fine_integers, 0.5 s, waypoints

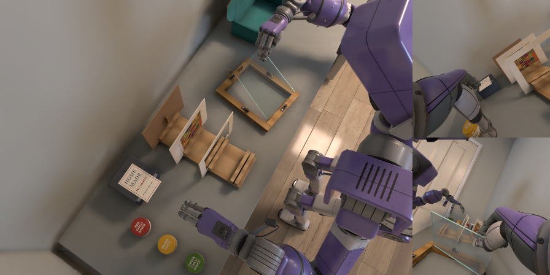R 488 -140 968, -6 71 -70, 23 70 68, 0, tips 16 40 124, 22 53 125, 7 50 125, -9 34 65. L 398 412 954, 42 0 -91, -91 0 -42, 96, tips 15 12 123, 21 -106 124, 4 -106 125, -13 -107 122. Base. Camera 336 469 1806, 19 -29 -94, -86 -51 -2
48799,-14039,96785,-2847,-27600,-11349,0,1577,4032,12416,2174,5346,12533,652,5019,12488,-898,3362,6478,39761,41235,95425,-19790,19851,-4372,9600,1506,1197,12309,2112,-10565,12424,396,-10619,12530,-1256,-10690,12154,0,0,0

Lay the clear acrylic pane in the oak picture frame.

50954,-11315,95194,-188,-27154,-10901,0,2010,7729,10273,1933,3489,11561,396,3245,11325,-945,3428,6423,39761,41252,95422,-19788,19847,-4371,9600,1504,1197,12309,2112,-10563,12425,396,-10617,12531,-1257,-10692,12153,-9,26,0
